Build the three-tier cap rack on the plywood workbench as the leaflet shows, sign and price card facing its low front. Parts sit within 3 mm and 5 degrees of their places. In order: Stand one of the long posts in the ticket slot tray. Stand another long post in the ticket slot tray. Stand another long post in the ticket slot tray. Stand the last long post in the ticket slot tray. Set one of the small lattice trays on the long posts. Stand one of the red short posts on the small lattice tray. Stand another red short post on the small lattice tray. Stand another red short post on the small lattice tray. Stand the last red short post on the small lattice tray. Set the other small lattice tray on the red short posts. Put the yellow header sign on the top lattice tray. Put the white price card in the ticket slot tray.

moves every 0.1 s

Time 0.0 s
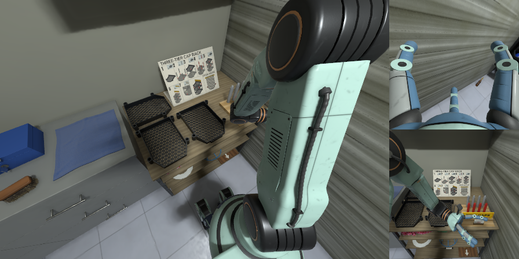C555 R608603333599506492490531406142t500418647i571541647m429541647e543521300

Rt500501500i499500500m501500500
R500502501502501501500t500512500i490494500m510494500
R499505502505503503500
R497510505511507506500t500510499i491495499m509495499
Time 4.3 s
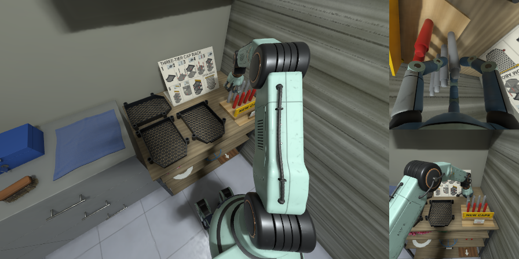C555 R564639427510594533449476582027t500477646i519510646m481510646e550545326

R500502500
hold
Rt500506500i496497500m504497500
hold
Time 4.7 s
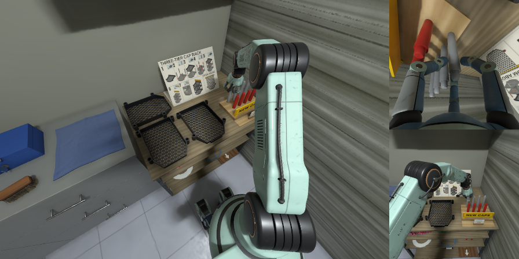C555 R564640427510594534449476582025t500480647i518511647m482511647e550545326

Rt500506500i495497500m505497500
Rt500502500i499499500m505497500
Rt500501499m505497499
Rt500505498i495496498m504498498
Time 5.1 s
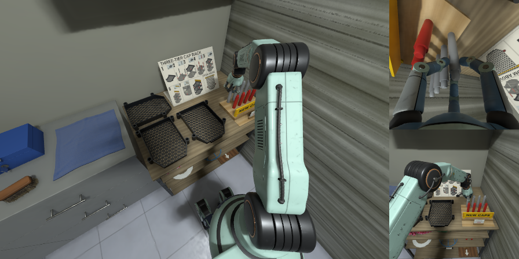C555 R564640427510594534449476582021t500481648i517510648m485508647e550545326

Rt500509496i490494495m507496496
Ri489494495m507496496
Ri490494495
hold
Rm508496496
Rt500508497i490493495
hold
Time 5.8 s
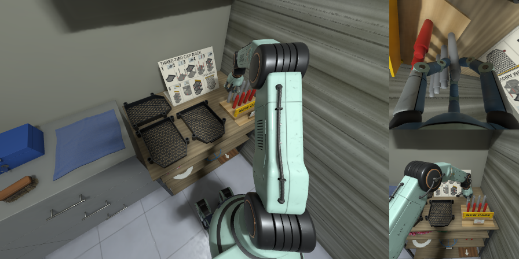C555 R564640427510594534449476582019t500483647i516510647m486508647e550545326

R500498500
R500492500m509495495
R500485500t500509496i489492494
R498475499
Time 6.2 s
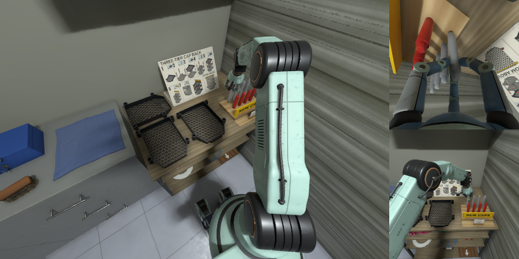C555 R563635427510594534449476582018t500483647i516510647m486508646e550544325

R493467496500499501500
R480466490500498501500
R466470484500497500500i488492494
R457476481500495500500
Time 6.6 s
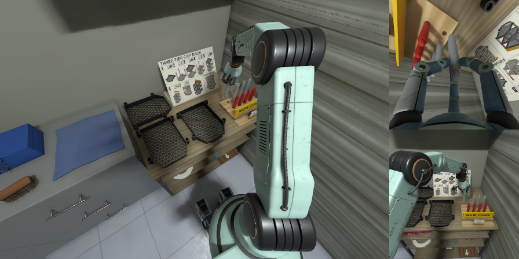C555 R553621422508593534446475580018t500483647i516510647m486508646e546536319

R453481481500495500500m509495495
R451487482499495500500t500510495i488491493
R450491482499494500500
R448493482499494501500
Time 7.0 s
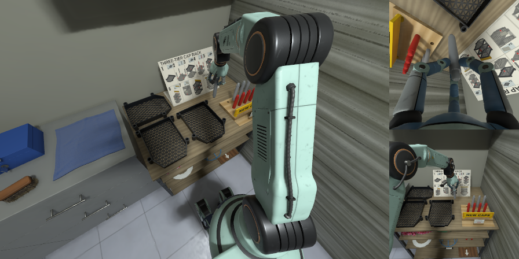C555 R531616414506594535439476575018t500483647i516510647m486508646e539529311

R449494483499494501500
R448496483499493500500
R448497483499493500500
R449499482498494501500
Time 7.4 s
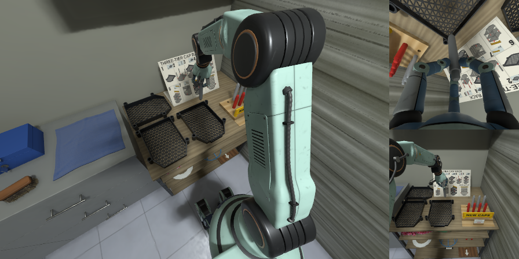C555 R511614408503594534433476570018t500483647i516510647m486508646e532527307

R448499482498494501500
R450501482498494500500
R450504482498494500500
R453511483498495500500
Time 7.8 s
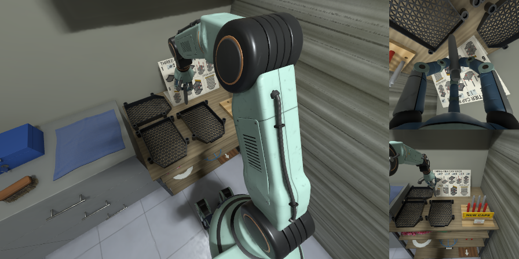C555 R486616399500595531426479564018t500483647i516510647m486508646e524528305

R459516485498496500500
R471519490498497501500
R485518495499498501500
R494515498500498500500
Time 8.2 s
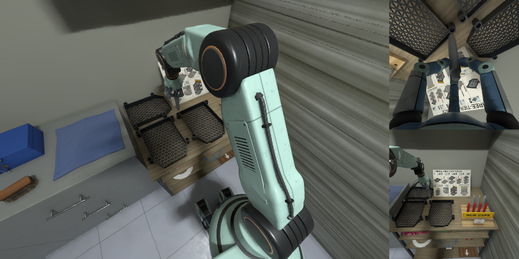C555 R475623395498596529424480562018t500483647i516510647m486508646e518532306

R498512499
R499506500
hold
hold
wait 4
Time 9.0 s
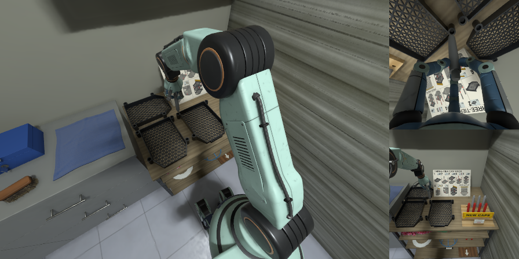C555 R475626395498596529423480561018t500483647i516510647m486508646e517533307

R498505499
R497510498
R497513499
R499513500
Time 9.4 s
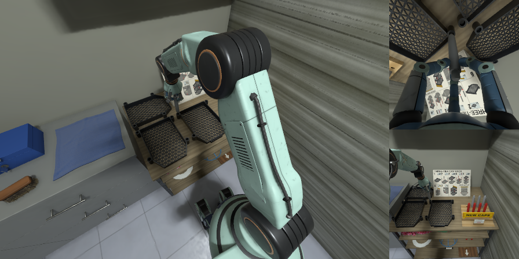C555 R474629395498596529423480561018t500483647i516510647m486508646e516534308

R500510500t501510496i488490493m508496496
R500508500
R500507500
R500507500
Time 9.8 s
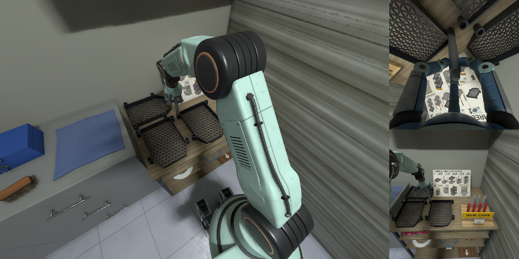C555 R474633395498596529423480561018t500483647i516509647m486508646e516535309

R500508500
R500508500
hold
hold
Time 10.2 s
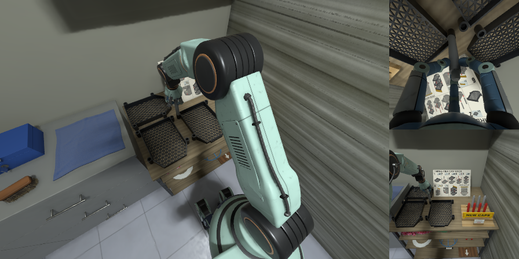C555 R474636395498596529423480561018t500483647i516509647m486508646e515536310

hold
R500501501
Rt501507497i491493495m506497498
Rt500503499i497497498m502499499
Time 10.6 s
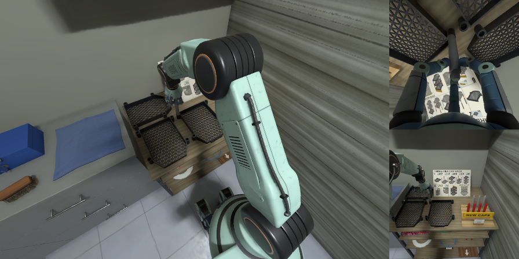C555 R474636395498596529423480561019t500483647i517510647m486509646e515536310

Rt500499500i501500500m499500500
Rt500497500i503501500m497501500
Rt500495500i504502500m496502500
hold
Ri501501500
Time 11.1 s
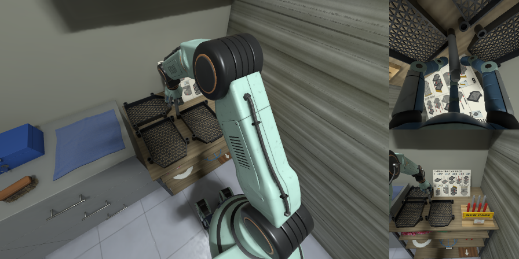C555 R474636395498596529423480561028t500477647i520512647m482510646e515536310

hold
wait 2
R500493500t500497500i502501500m497502501
R500485500
R500474500m497502500
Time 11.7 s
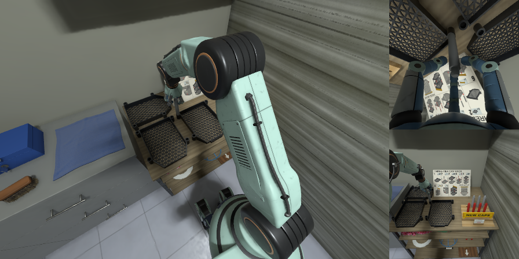C555 R474633395498595530423480561032t500475647i521512647m479512647e516535309

R503468500
R513468504500502500500
R526473510500503500500
R538479515501503500500
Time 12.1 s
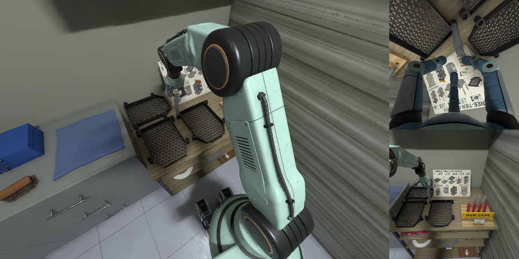C555 R480620397499595530425480563035t500474647i522513647m478513646e520530306

R545485517501504500500
R548490518501505500500
R549493518501505500500
R549494518501505500500
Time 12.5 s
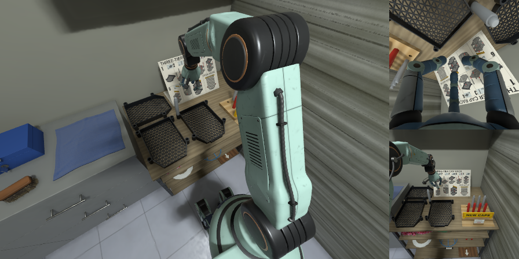C555 R500615404500595531429478567035t500474647i522513647m478513646e528528307

R549495518502506500500
R549497518502506500500
R550498518501505499500
R550498518501505499500
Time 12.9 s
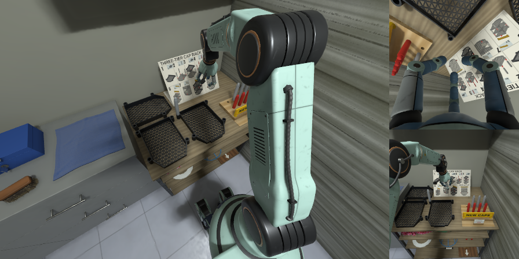C555 R521613412503594533435477572035t500474647i522513647m478513646e535528309

R550498518501506500500
R549499517501506500500
R550500518501505499500
R549502518501505499500
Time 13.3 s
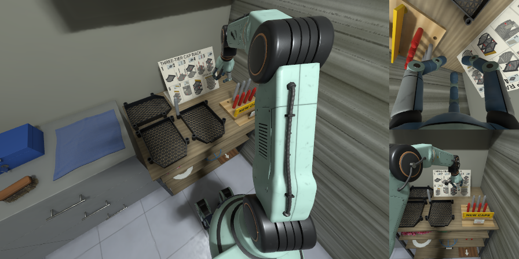C555 R543613420505594533440476577035t500474647i522513647m478513646e542531314

R550505519501505499500
R548508519501505500500
R545512519500504500500
R539520517500504499500
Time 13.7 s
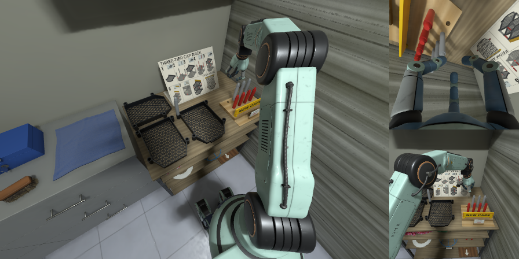C555 R565616428508594533446476581035t500474647i522513647m478513646e551539322

R531526514501503499500
R519523508501502500500
R507517503
R502509501
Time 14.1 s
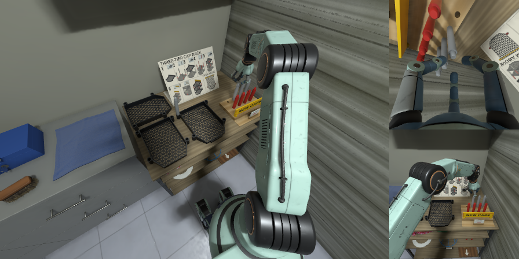C555 R574626431509594533449476582035t500474647i522513647m478513646e555546327

hold
hold
hold
hold
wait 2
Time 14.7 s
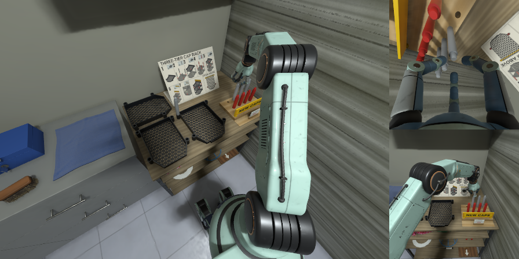C555 R574626431509594533449476582035t500474647i522513647m478513646e555546327

R500506502500501500500
R501513503
R501523504
R501528503t500502499i499499499m501500500
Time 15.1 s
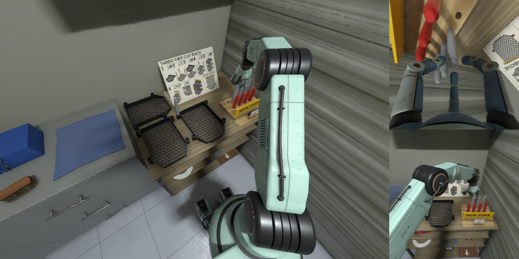C555 R574632433509594533449476583035t500474647i522513647m478513646e555549329

R500525502t500505498i494496498m505497498
R500517501501500499500t500501500i499500500m500499500
R500508500t500503499i496498499m503498499
R500502499500500500500t500499501i502501501m499501501
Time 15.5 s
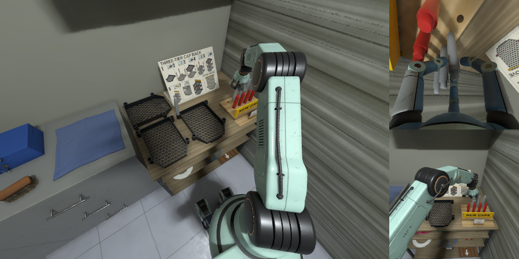C555 R574640433510594534449476582028t500478646i518511646m480511646e555552330

hold
Rt500503501i497498501m503499501
Rt500505500m504498500
Rt500506500i495497500m504497500
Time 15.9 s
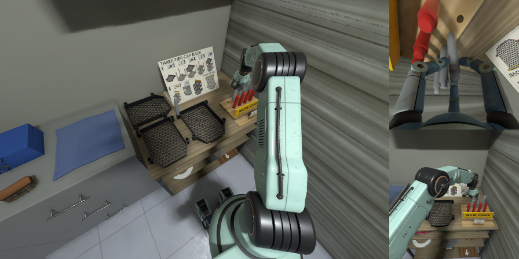C555 R574640433510594534449476583024t500480647i517510647m482511647e555552330

Rt500506500i495497500m504497500
Rt500500499i499499500m504497500
Rt500503498i495497497m504498498
Rt500507497i491494495m507496496
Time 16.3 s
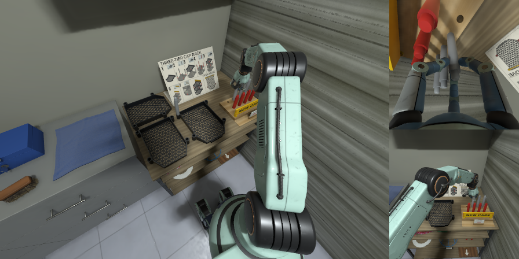C555 R574640433510594534449476583020t500481647i516509647m484509647e555552330

Rt500511496i488493493m510495494
hold
Rt500509496
Ri489492494m510494495
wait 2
R500492500
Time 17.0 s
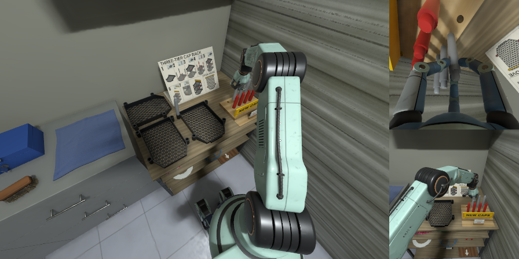C555 R574640433510594534449476583018t500483647i515509647m485509646e555552330

R499483500
R497471499
R491464498500499500500
R477462495499498500500
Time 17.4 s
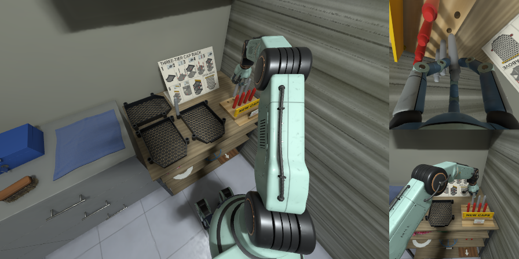C555 R572628433510594534449476582018t500483647i515509647m485509646e554547328

R462467493498497500500
R451477494498497501500
R447487494498497501500
R445495493498496500500
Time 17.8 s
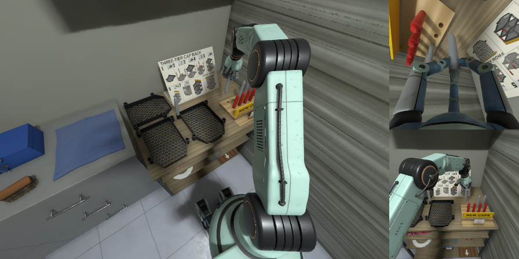C555 R553618430508594532445477581018t500483647i515509647m485509646e546542324

R445500493498496500500
R445507493498496501500
R450513493498496501500
R461519494499497501500
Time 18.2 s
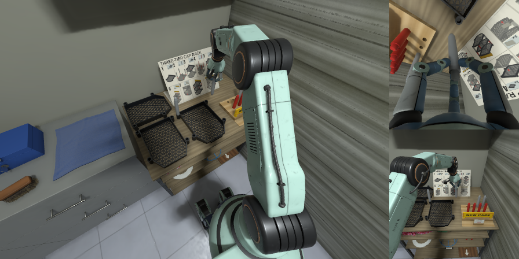C555 R532619427506595530441479578018t500483647i515509647m485509646e537543323

R476521497
R489518499499499500500
R496513499499499500500
R499507500
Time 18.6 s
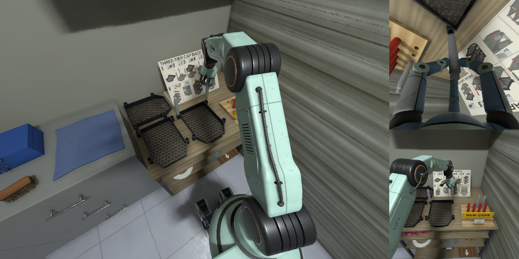C555 R523628426505596529439480577018t500483647i515509647m485509646e533545325

R500502500
Ri490491494m510495495
hold
hold
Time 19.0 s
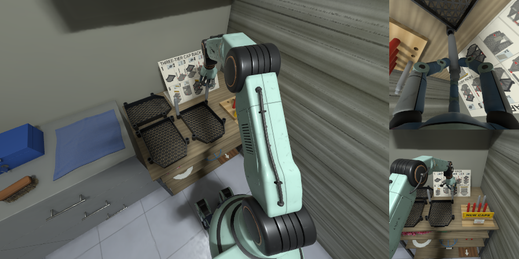C555 R523629426505596529439480577018t500483647i515509647m485509646e533545325

hold
hold
R501502498
R501505496
R501505497
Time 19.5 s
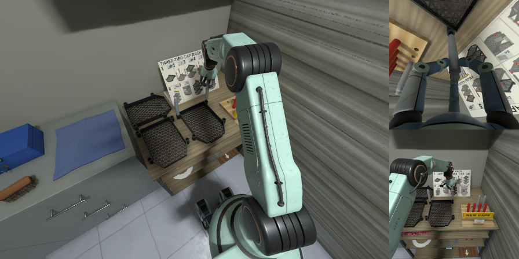C555 R523630425505596529439480577018t500483647i515509647m485509646e534545324

R501505499
R500506500
R500507500
R500507500
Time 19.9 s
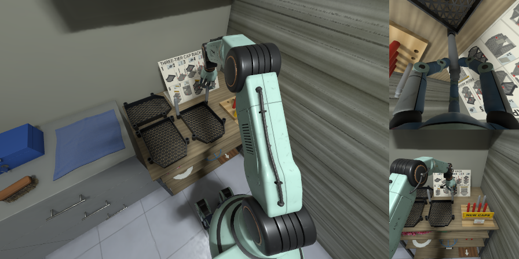C555 R523632425505596529439480577018t500483647i515509647m485509646e534545325

R501507500
R501508499
R501507499
R500504500
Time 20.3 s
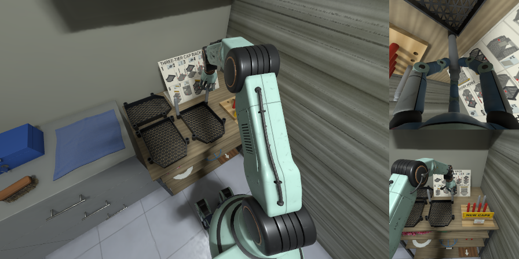C555 R523635425505596529439480577018t500483647i515509647m485509646e534546325

hold
hold
hold
Rt500505498i494496497m504498498
Rt500501500i499500500m501500500
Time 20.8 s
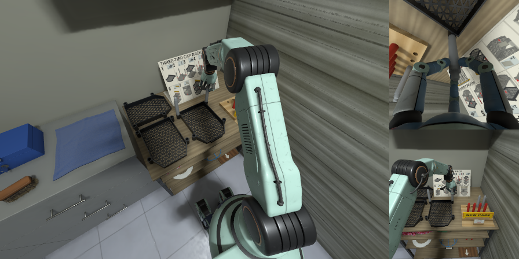C555 R523636425505596529439480577019t500483647i515509647m485509646e534546325

Rt500498500i502501500m498501500
Rt500496500i504502500m497502500
R500501500
Rt500497500
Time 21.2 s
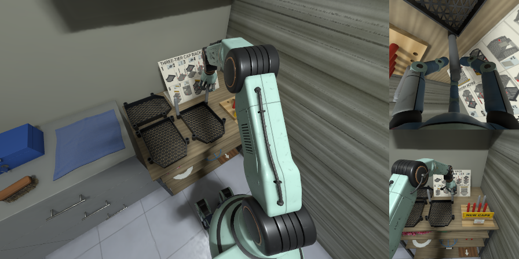C555 R523636425505596529439480577027t500478647i519511647m482511646e533546325

hold
hold
Rm499500501
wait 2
R500493500t500497500i502501500m497502500
R500484500
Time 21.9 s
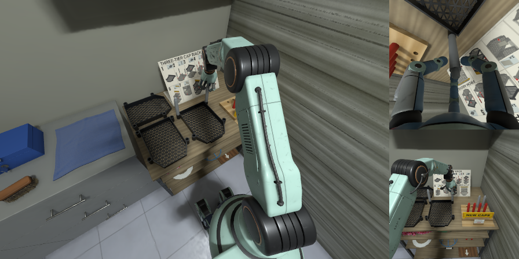C555 R523634425505596529439480577031t500476647i520512647m480512647e534546325

R501474500i502501500
R504467501
R515468502500501500500
R528471505501502500500
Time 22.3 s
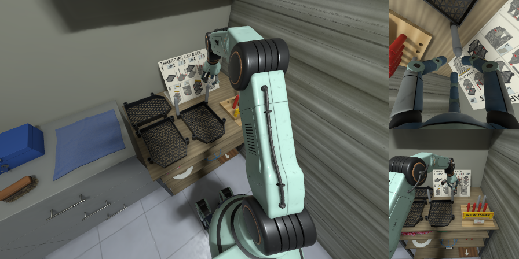C555 R528621425505595529440480577034t500475647i522513647m478513647e535542323

R541479508501502500500
R549486510501502500500
R553491510501503500500
R552493510501503499500
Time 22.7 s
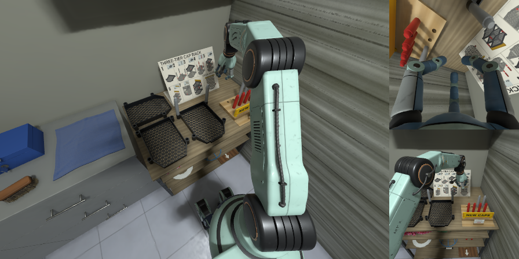C555 R549615429506595530443478579034t500475647i522513647m478513647e544542323

R553494509501503499500
R553497509502503500500
R552504511502504500500
R549511512502503499500
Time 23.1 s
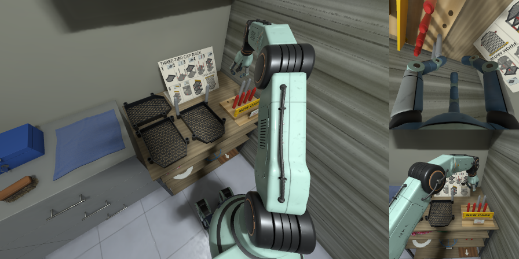C555 R572615434508594532447477581034t500475647i522513647m478513647e553546327

R544520512502503499500
R534526511
R521525508501502499500
R509519504501501499500
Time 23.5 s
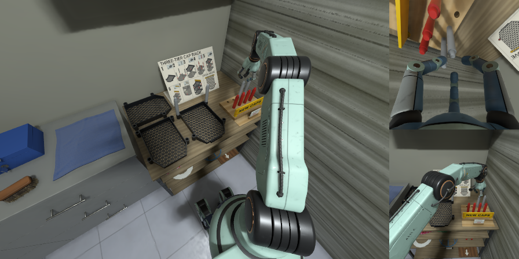C555 R584624437509594533449476583034t500475647i522513647m478513647e560555331

R502509500
hold
hold
hold
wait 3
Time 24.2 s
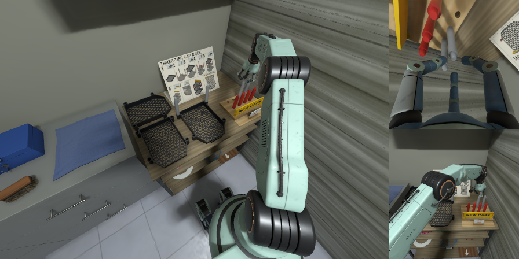C555 R585626437510594534449476582034t500475647i522513647m478513647e561555332

R501506502
R501514504
R501523505
R501528504t500502499i498499499m501499499
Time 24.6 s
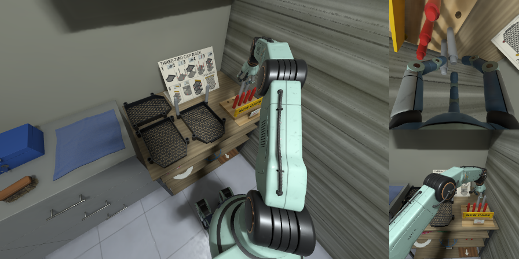C555 R585630438510594534449476583034t500475647i522513647m478513647e561558333

R501525502t500505498i494497498m506496498
R500517501t500501500i499500500m500499500
R500509500t500502500i497498499m503498499
Rt500499501i502501501m499501501
